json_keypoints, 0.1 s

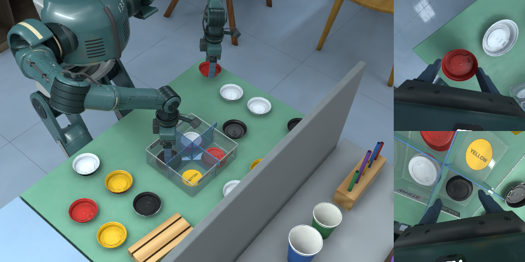R 424 -63 853, 1 0 -100, 65 -76 0, 86. L 275 323 845, -1 -7 -100, 71 -70 5, 82. Base. Camera 1116 -803 2072, -41 52 -75, 76 65 3
{"right": {"points": [422.7, -63.4, 973.4, 389.6, -22.9, 853.2, 458.1, -103.2, 853.6]}, "left": {"points": [275.8, 332.3, 965.2, 311.5, 287.4, 847.9, 238.8, 359.5, 843.0]}, "base": [0.0, 0.0, 0.000]}

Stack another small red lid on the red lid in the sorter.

{"right": {"points": [423.5, -71.0, 1021.7, 387.8, -19.6, 905.1, 459.4, -104.9, 898.9]}, "left": {"points": [299.6, 311.8, 986.5, 332.3, 245.8, 879.4, 259.4, 312.0, 862.9]}, "base": [-0.1, 0.0, 0.000]}
